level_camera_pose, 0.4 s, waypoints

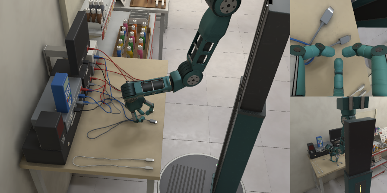R 14 1174 1098, 45 89 4, 53 -23 -82, 17, tips 0 -17 137, 14 8 136, -14 8 137. Base. Camera 1220, 1 69 72, 100 -1 0
R504794525545589504553477418017t500500500i500500500m500500500 B500500500

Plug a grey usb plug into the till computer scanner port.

R502794524545589504553477418017t500500499
